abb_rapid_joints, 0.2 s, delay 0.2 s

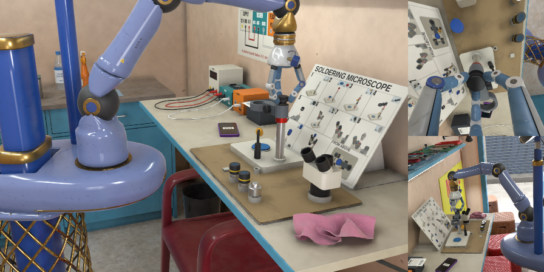R joints 5 28 20 76 -11 77 -146, 567 72 218, 2 -1 -100, -95 32 -2, 30, tips 0 -23 146, 20 11 146, -20 11 146. Torso joints 541. Base. Camera 397 -1118 507, -4 95 -32, 100 4 -1
MoveAbsJ [4.9,27.9,20.1,76.0,-10.6,77.0,-146.0], vmax, fine, tool0;
g_MoveTo 29.5;
Set_thumb [0.0,-22.8,145.6];
Set_index [20.1,11.4,145.6];
Set_middle [-19.5,10.9,145.7];
Set_torso [541.0];
Set_base [0.0,0.0,0.0];

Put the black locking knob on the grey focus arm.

MoveAbsJ [2.8,27.5,16.9,76.1,-8.8,76.8,-129.7], vmax, fine, tool0;
g_MoveTo 15.0;
Set_thumb [0.0,-11.7,140.8];
Set_index [6.1,2.0,138.6];
Set_middle [-4.6,2.8,138.1];
Set_base [0.0,0.1,0.0];
